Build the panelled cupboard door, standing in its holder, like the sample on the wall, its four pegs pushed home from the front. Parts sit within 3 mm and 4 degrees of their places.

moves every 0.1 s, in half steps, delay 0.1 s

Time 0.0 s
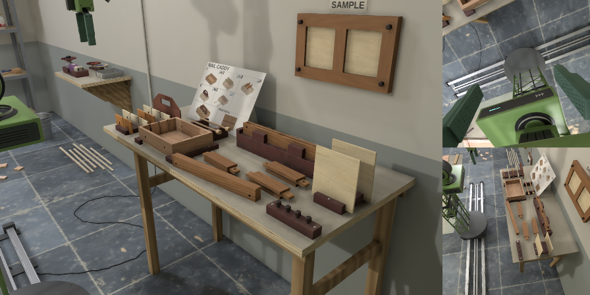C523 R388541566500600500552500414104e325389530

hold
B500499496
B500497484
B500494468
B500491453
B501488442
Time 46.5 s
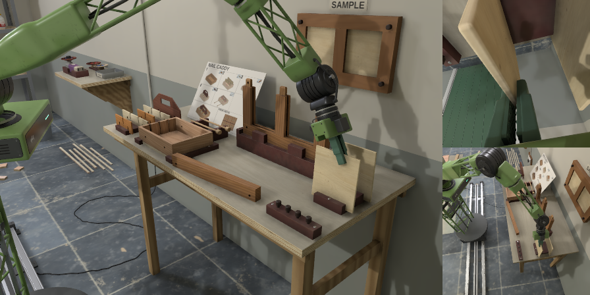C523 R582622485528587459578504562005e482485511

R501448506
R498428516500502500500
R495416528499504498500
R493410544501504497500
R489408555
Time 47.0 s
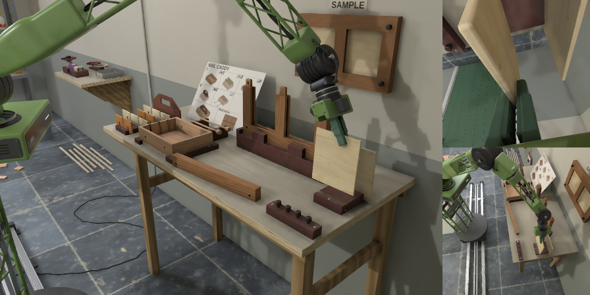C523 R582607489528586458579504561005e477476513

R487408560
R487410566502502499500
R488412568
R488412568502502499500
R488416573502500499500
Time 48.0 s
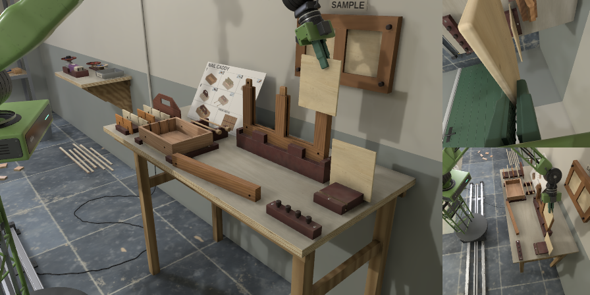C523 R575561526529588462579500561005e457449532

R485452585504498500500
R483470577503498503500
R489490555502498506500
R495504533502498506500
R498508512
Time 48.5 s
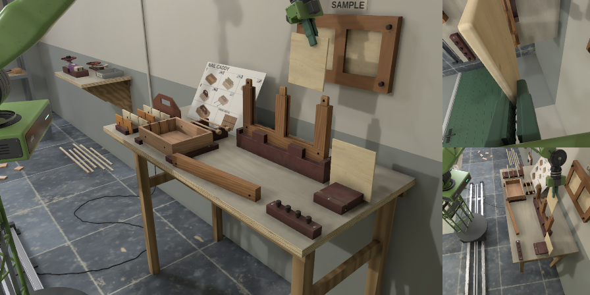C523 R571550547528589465578500562005e451446542

hold
hold
hold
R500514500
R499526498500502500500
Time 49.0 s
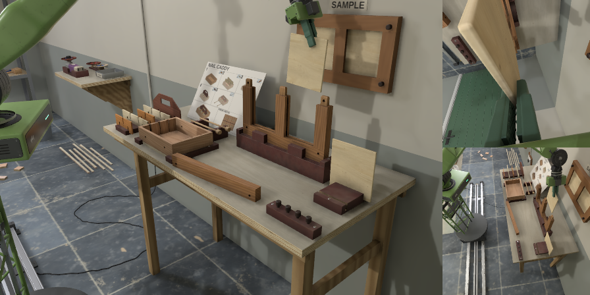C523 R571551548527590466578500563005e452446542

R502536499
R500538500
R498532501
R500524500
R502514499499500498500
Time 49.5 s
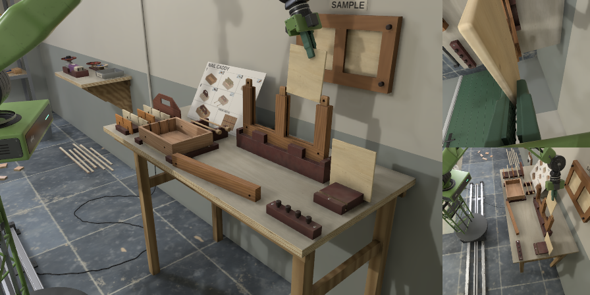C523 R571560548527590465579500562005e454449543

R501508497497500497500
R496504502494500496500
R494508507493500494500
R495516509
R494524507497500497500
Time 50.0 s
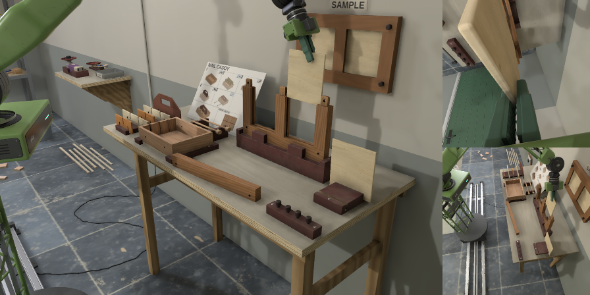C523 R570563549530587462578500562005e454450545

R497536503
R499548503
R502566499
R499582498
R500588500
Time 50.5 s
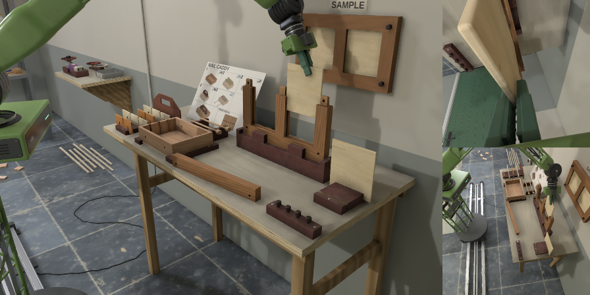C523 R570576549531587461579500562005e458455547

R500582500
R500572500
R500560500
R498548501
R500534500
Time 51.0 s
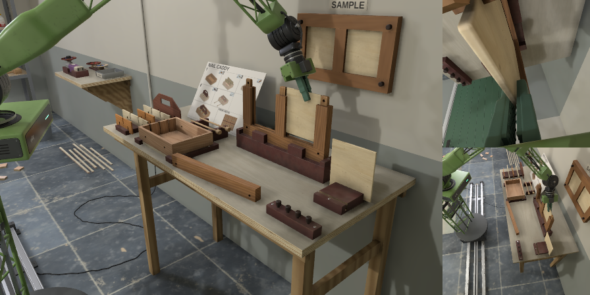C523 R570596549531587461579500562005e465465549

R498524501
R500516500
R500508500
hold
hold
R502504499500500500522
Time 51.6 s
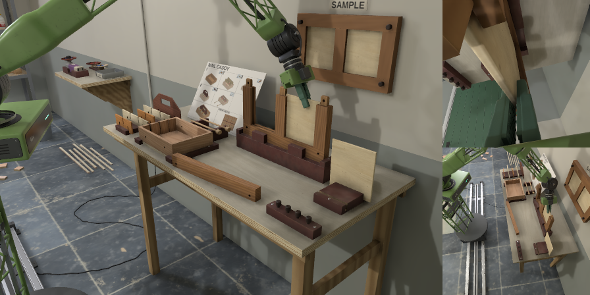C523 R570600549531587461579500562005e467469550

hold
hold
hold
hold
hold
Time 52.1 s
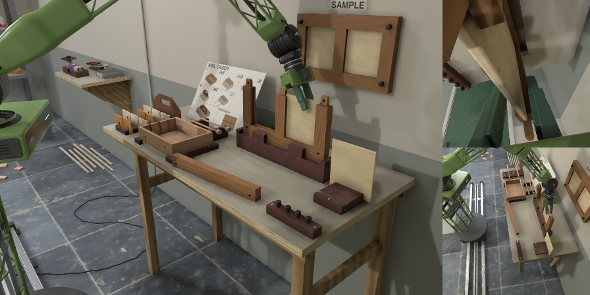C523 R570601549531587461579500562028e467469550

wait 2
R500490500
R500478500
R499458498
R502444495
R510436483501500497500
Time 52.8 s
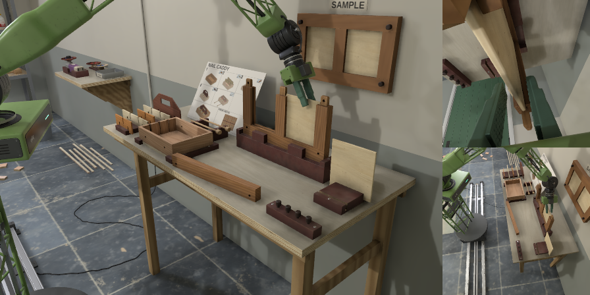C523 R570596549531587461578500562028e465466549

R521438467502500495500
R532452443502500495500
R544468424502500495500
R550484413502502495500
R550498409502504495500
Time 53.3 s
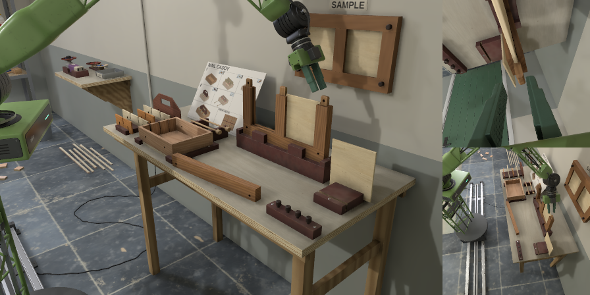C523 R577582538534586462578496562028e463460540

R551512411
R549524411501502497500
R548536414
R545544417
R540558426
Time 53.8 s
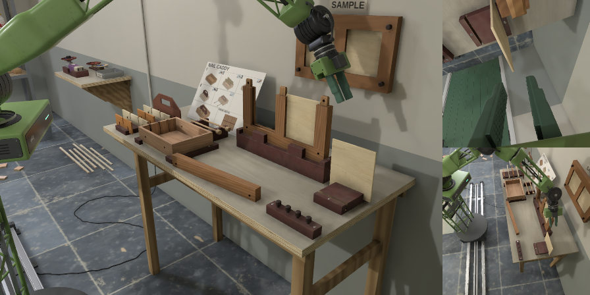C523 R590586514536586463580493560028e471468526

R536568437498498501500
R523578453499498503500
R515578469500496504500
R507562486500496504500
R503542497499496503500
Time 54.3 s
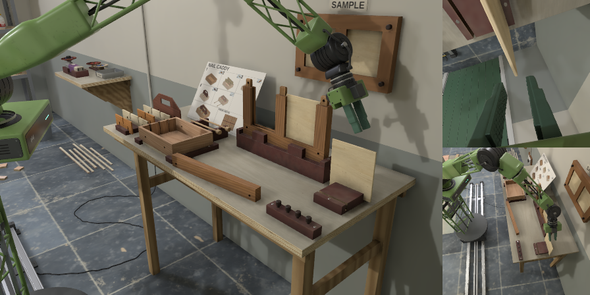C523 R597604499534586463579495561028e481483517

R498520501
hold
R500500500
hold
hold
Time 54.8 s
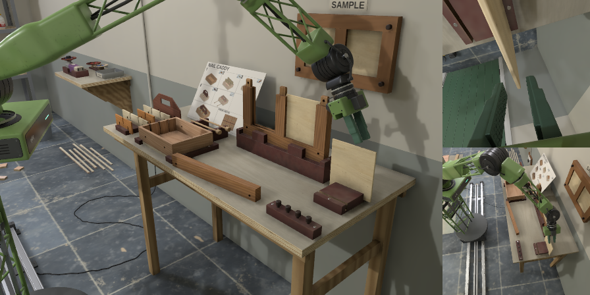C523 R598610498534587463578496563028e483487517

hold
hold
R499498503
hold
R500500500
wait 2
R500506500
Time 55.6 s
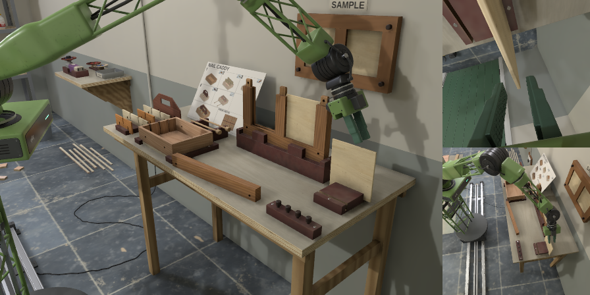C523 R598610498534587463578496563028e483487517

R502518499
R502534499
R501542497
R499542498
R500540500
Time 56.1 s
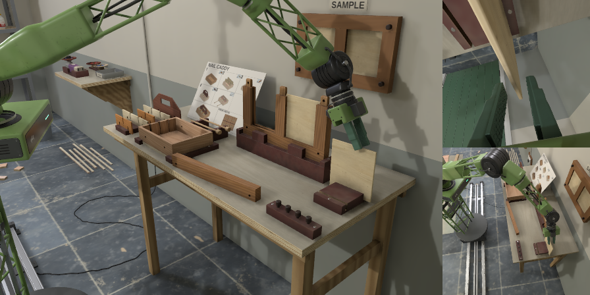C523 R598616498534586463578496563028e485491517

R501528502
R500514500
R500506500
hold
R500502500501500502472
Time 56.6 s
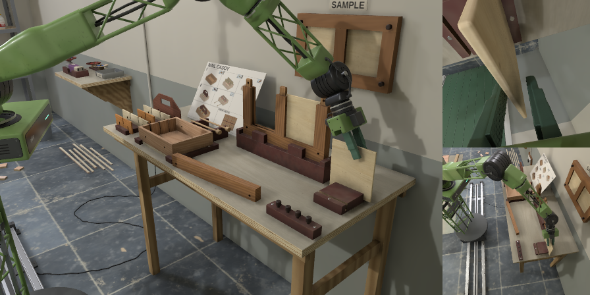C523 R598622498534586463578496563028e487495517

hold
hold
hold
hold
hold
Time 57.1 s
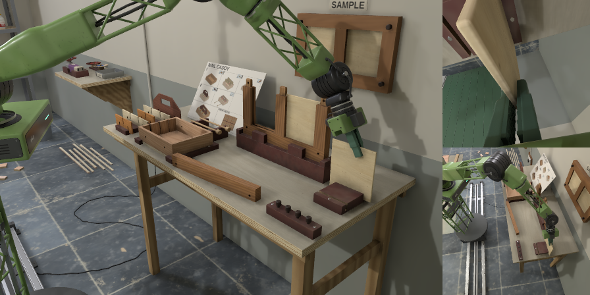C523 R598623498533587463578497563005e487496517

hold
hold
R498492501
R498482501
R497466499
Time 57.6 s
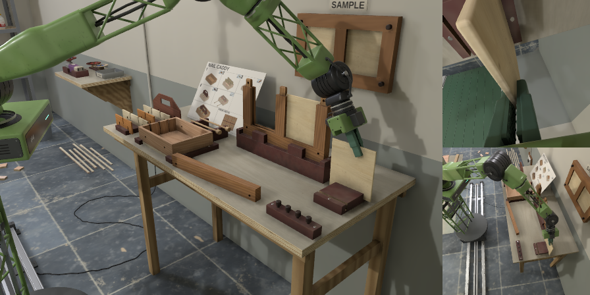C523 R598622498533587463578497563005e486495517

R494452501500502500500
R479438507
R459432516499504503500
R439432524499504507500
R421438530498506510500
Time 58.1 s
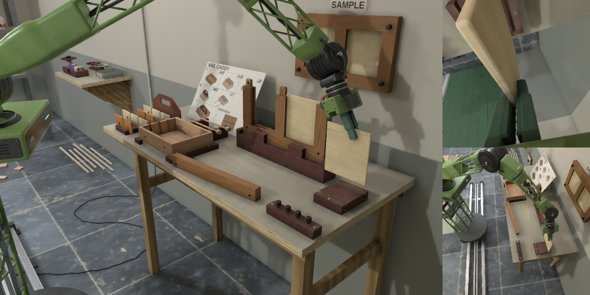C523 R592607500532587462579497561005e481484518

R411442532498506510500
R408444533496504511500
R407446536496504511500
R408446540498504510500
R412446544497504508500
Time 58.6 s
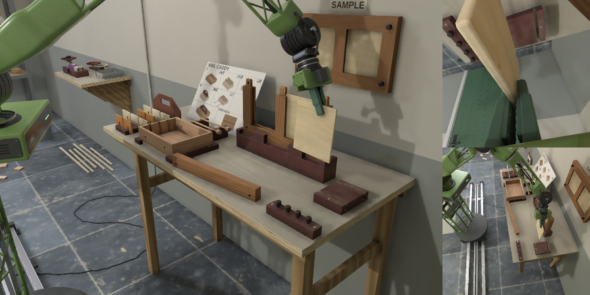C523 R568592509523588459581506558005e468463524

R417444551496502506500
R428444560496500506500
R435442567
R445444574496500502500
R453442579497498499500
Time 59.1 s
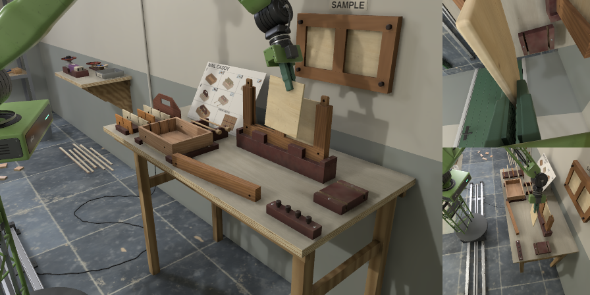C523 R549577524520588456581510557005e453446534

R464444588497496497500
R473444590498496496500
R484448594499498494500
R491450595499498494500
R496450597500496491500
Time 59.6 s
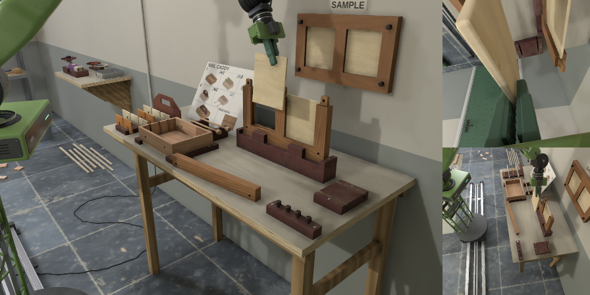C523 R541562548525586455580508559005e440436546

R500450600500496491500
R501452598500496491500
R503458599500496491500
R501470593501498493500
R499482583501498493500
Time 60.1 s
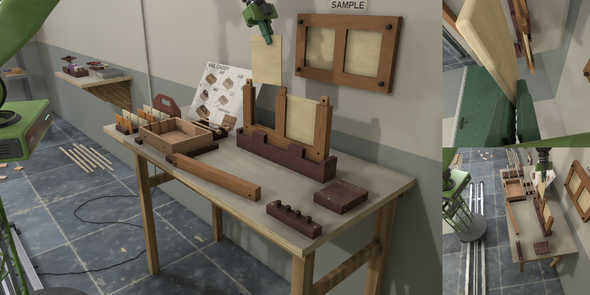C523 R541550575533584456578502562005e433434559

R501498558
R499506533
R499506513
hold
hold
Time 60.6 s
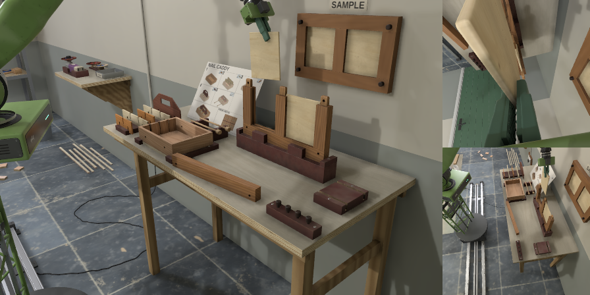C523 R541550586535583456578500563005e432437566

hold
R503514497500502500500
R504526494
R505538496
R500538500
R498532501
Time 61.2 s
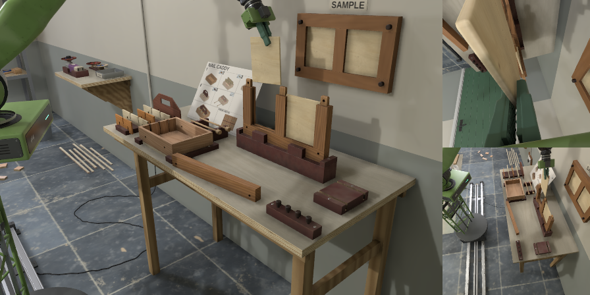C523 R541555585535583456579500562005e434439567

R500524500
R498514501503500501500
R498510501503500503500
R501510497504500505500
R505512496507500506500
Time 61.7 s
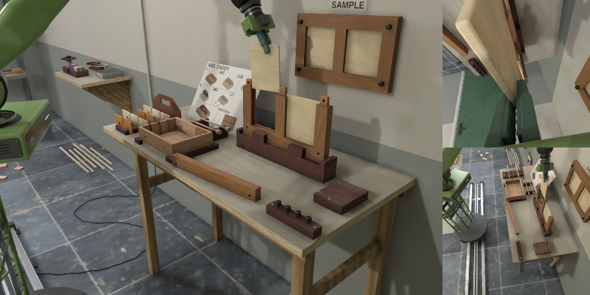C523 R541561585534584457579500562005e436441567

R508520492507500506500
R505526491
R505540496503500501500
R502550499
R500566500
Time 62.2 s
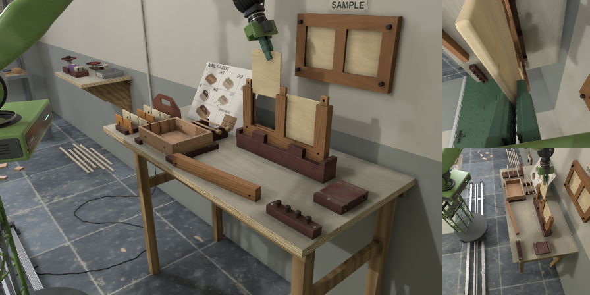C523 R542567584531587461579500562005e440444566

R500580500
R500586500
R500582500
R500572500
R500562500
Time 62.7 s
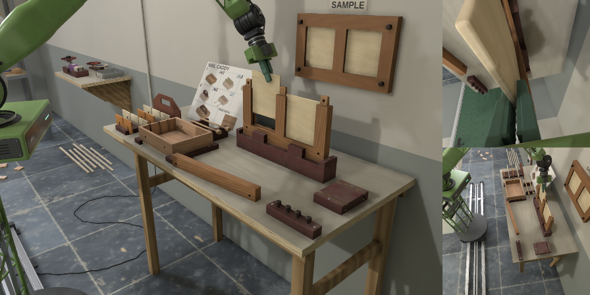C523 R542588584531587461579500562005e447454570

R500548500
R500534500
R498524501
R498516501
hold
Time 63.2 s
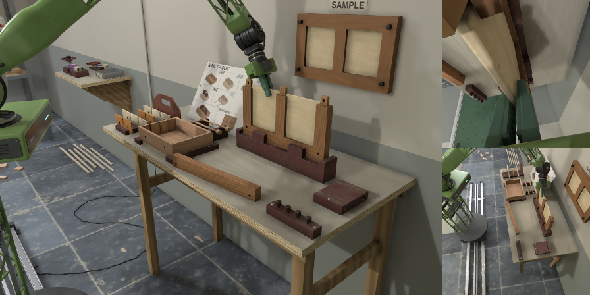C523 R542600584531587461579500562005e452461572

hold
R502504499500500500522
hold
hold
hold
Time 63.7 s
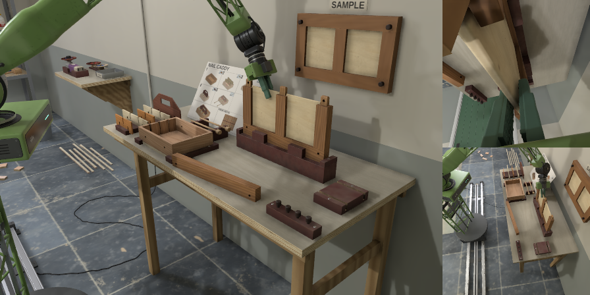C523 R542601584531587461578500562015e453461573

hold
hold
hold
hold
R500490500
R500478500
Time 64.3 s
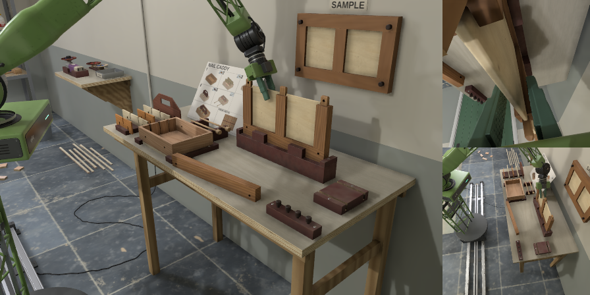C523 R542601584531587461579500562028e453461573

R497458499
R496444495499498498500
R483448481498496494500
R468462466497494493500
R451488452497492493500
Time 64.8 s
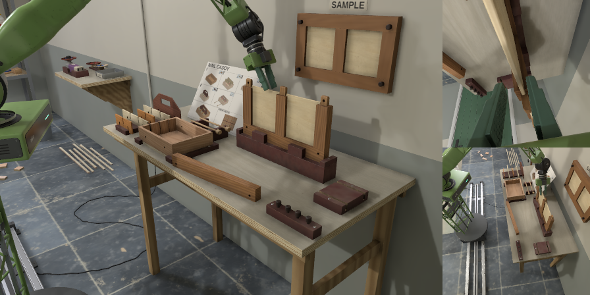C523 R541590582533586461578499563028e447453570

R434512439498492494520
R428530433497492499500
R428536433498492501500
R427540436502492504500
R427542436504492505500
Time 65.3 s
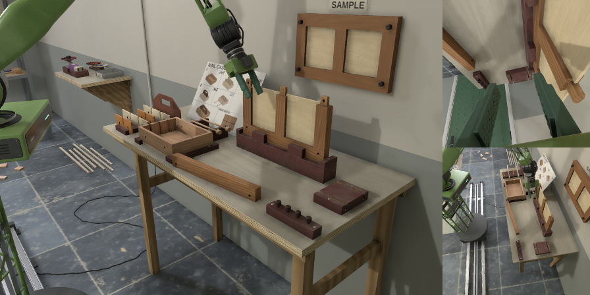C523 R524593566540584462572497569048e442444563

R427544436505494507500
R427550438507496510500
R430556439509498511500
R433560440510498513500
R436566443511500515500
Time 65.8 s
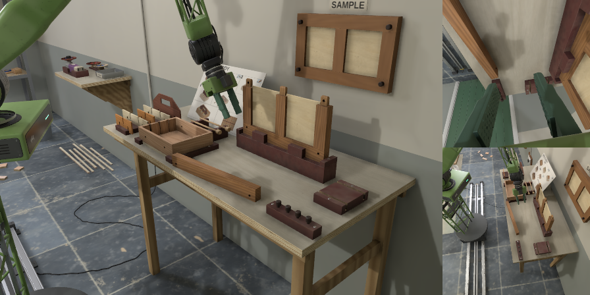C523 R505606550536588469569497573048e444442554

R439572446512500517500
R447574453512502519500
R456574464512502517500
R472560480510502513500
R484540489506500508500
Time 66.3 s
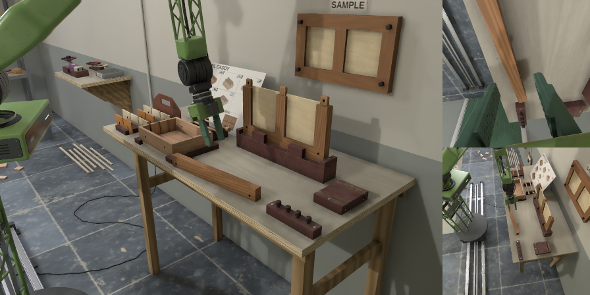C523 R490625536523595479569500572048e455451544

R494518496504500505500
R497508499
hold
hold
R500510500
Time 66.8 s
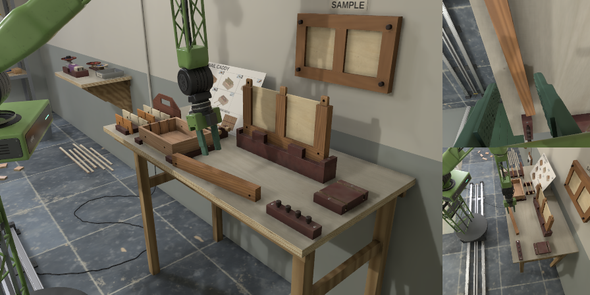C523 R487631535518597482569500572048e459455542

R502526499
R502550499
R502566499
R501572502
R501568502
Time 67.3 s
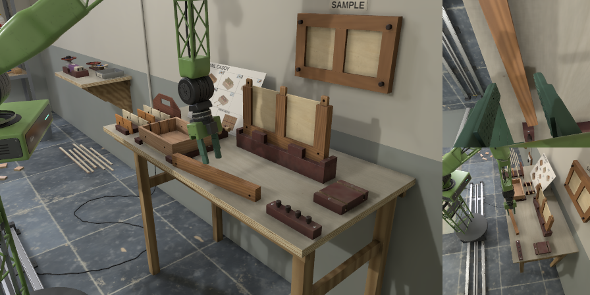C523 R488640535518597482569500572048e465464544

R500558500
R499546498
R500530500
R500518500
R500508500
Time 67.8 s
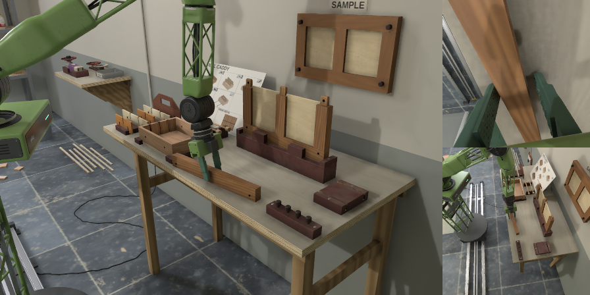C523 R488654535518597482569500572048e473477546

hold
hold
R500500500500500500460
R500500500500500500460
R500500500500500500460
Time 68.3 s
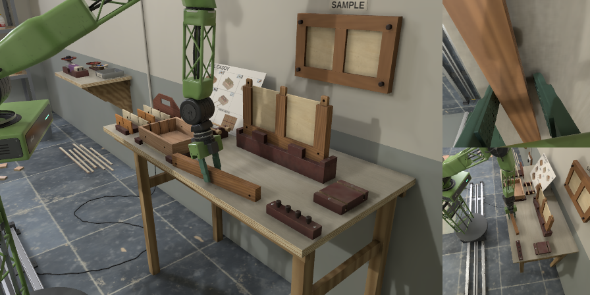C523 R488655535518597482569500572042e474478546

R500500500500500500464
hold
hold
hold
hold
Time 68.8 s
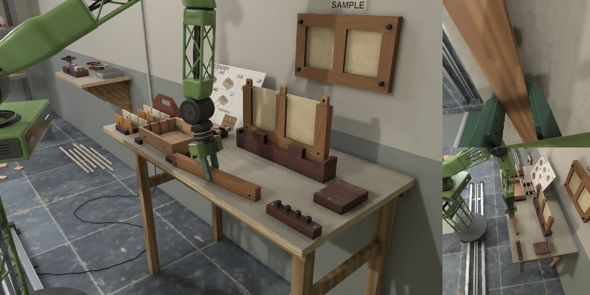C523 R488655535518597482569500572028e474478546

R503490501499500498500
R505476502
R515450509502500495500
R526426515502498490500
R543412523500498485500
R554408529498498481500
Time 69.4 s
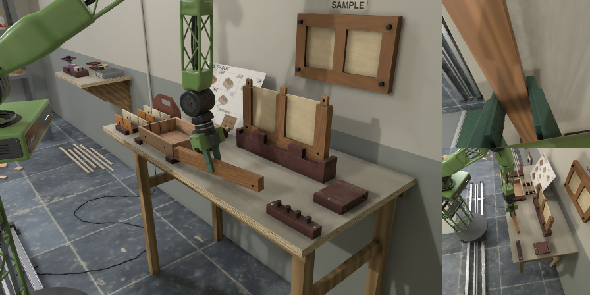C523 R491646537522596483569497572028e469470545

R564406531494498481500
R565406531489498481500
R564406531486500482500
R564408531485502485500
R564408531486504487500
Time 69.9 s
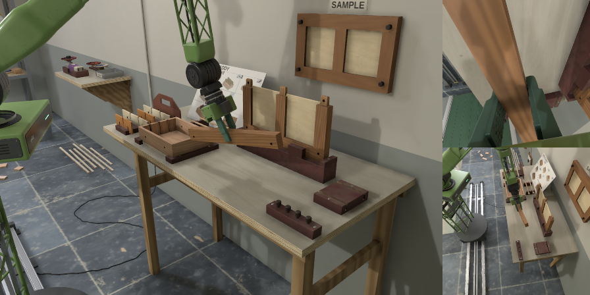C523 R507621545538589477567490574028e455453550

R564408531488504488500
R562408532490506491500
R559408531492508492500
R560412533494510496500
R561412535497510499500
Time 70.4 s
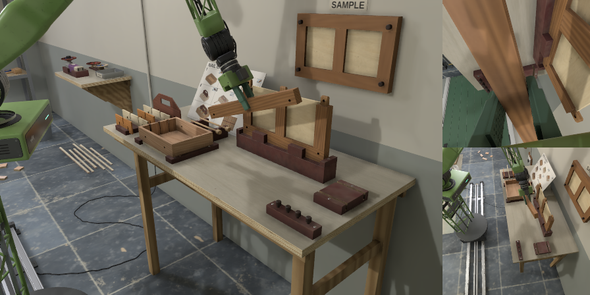C523 R524597553545583466570492571028e444443555

R562414537503510501500
R562418537505508502500
R563422540509508505500
R564430542512506508500
R561456541516504513500
